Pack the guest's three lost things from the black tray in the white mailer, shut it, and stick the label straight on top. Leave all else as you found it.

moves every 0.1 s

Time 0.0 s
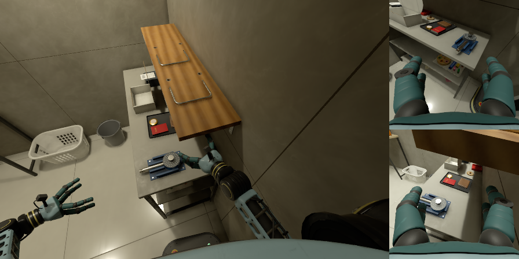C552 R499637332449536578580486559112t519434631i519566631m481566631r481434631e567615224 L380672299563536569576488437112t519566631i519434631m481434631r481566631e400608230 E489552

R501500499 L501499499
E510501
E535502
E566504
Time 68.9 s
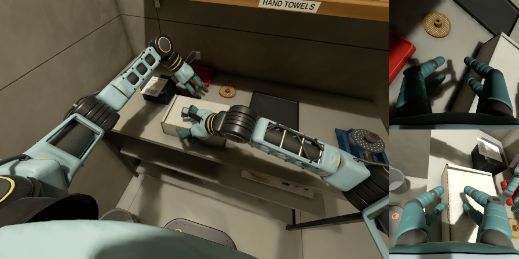C554 R490605332442564550532462587034t519475631i519525631m481525631r481475631e589582271 L503609380563577496522477405034t519525631i519475631m481475631r481526631e433578315 E516554

R500502499499500500500
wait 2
Rm500493499
L500498499501500501500t500495500i500504500m500505500r500495500
R500496498 L497495498504500502500
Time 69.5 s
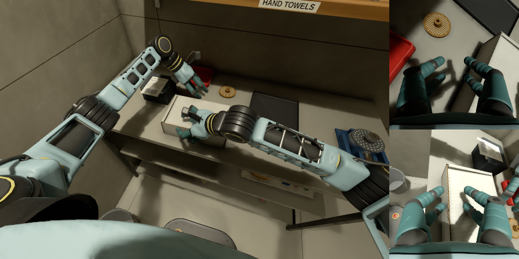C554 R490606332442565550532462587034t519475631i519525631m481526631r481475631e589582271 L503609380563577496522477405032t519524631i519476631m481475631r481525631e433578315 E516554

R500490497 L493492497507500503500t500497499i500504499m500504499r500496499
R501482497499501501500 L488488496511501504500t500490496i500515495m500515495r500485495
R505476500499501502500m500501500 L484484495515501505500t500496499i500506499m500506499r500494499
R514477507497503505500m500504501 L481481493517502507500t500491498i500512496m500513496r500487496
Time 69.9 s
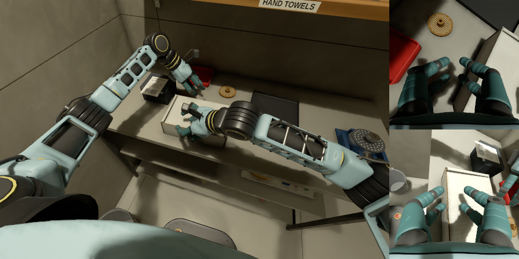C554 R490601331442565549533463587034t519475631i519525631m481520630r481475631e590580272 L499606379560580505522490403013t519516629i519486629m481486629r481514629e427579313 E516554

R524482515494504508500m500505501 L478481491518502508500t500505502i500494502m500494502r500506502e468496492
R536487524491506512500 L476480490519502509500
R546491530490508514500 L474482488520502510500t500506502r500509503
R553495533489509516500e522498482 L471484486520503510500
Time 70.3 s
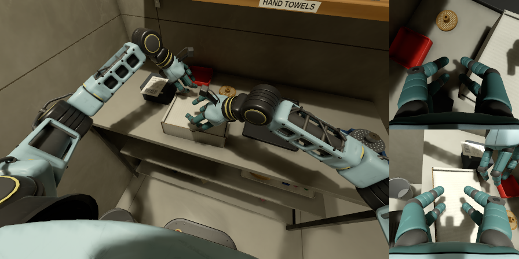C554 R500596338437562547542476587034t519475631i519525631m481524631r481475631e595579268 L491599377551583523520514403021t519520631i519482630m481482630r481518630e415578310 E516554

R556499532489509517500 L469486485520503510500i500498501
R553502528490508516500 L467490484520503510500
R546504523492507514500 L465493485520503510500
R531509516495505509500 L464496485519504510500
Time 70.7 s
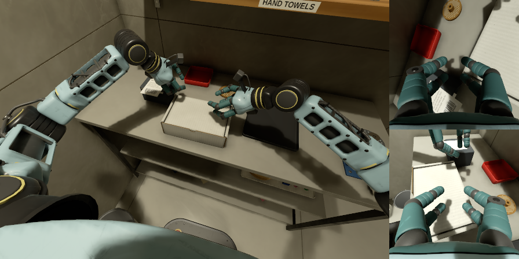C554 R518596349431555546553496585034t519475631i519525631m481524631r481475631e601579263 L479595372543580541514540409024t519520631i519480631m481481631r481520631e401575302 E516554

R518513509498504505500 L463498486519504511500
R507511503499502502500 L463500487519504511500
L463503488519504512500
L463503489518505512500
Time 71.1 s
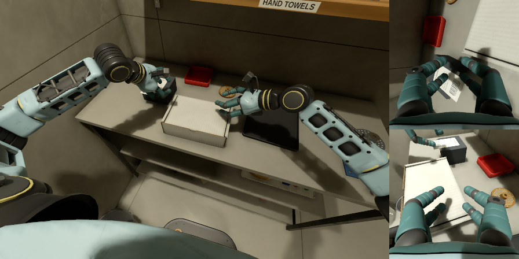C554 R523599351430553547556501583034t519475631i519525631m481524631r481475631e602581261 L467595368535574558503561421024t519520631i519480631m481481631r481520631e387569291 E516554

L463504489517505513500
L465505490517504514500
L468505491515503513500
L475504493512503511500
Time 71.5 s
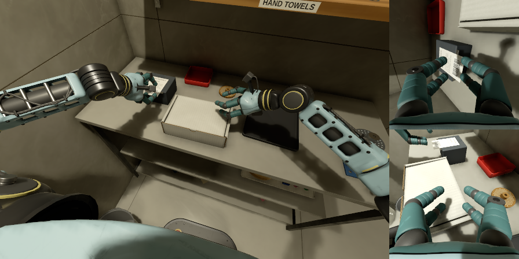C554 R523600352430553547556500583034t519475631i519525631m481524631r481475631e602581261 L454597366527565571489575435024t519520631i519480631m481481631r481520631e379556280 E516554

L481503494509502508500
L489502496505501505500
hold
L499499499501500501500
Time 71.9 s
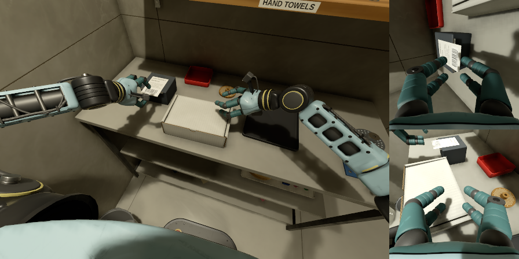C554 R523600352430553547556500583034t519475631i519525631m481524631r481475631e602581261 L449598364524561575482579441024t519520631i519480631m481481631r481520631e377549276 E516554

hold
hold
L501506502
L503513506499500500500
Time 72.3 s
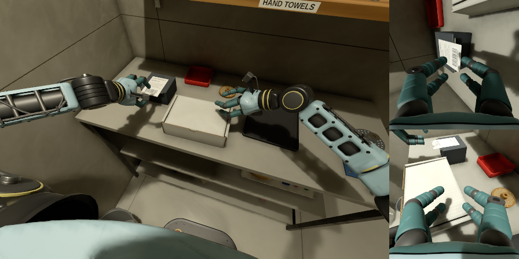C554 R523600352430553547556500583034t519475631i519525631m481524631r481475631e602581261 L449598365524561575482579442024t519520631i519480631m481481631r481520631e377549276 E516554

R501500499 L504518511
L506518514
L505516514
L505512512
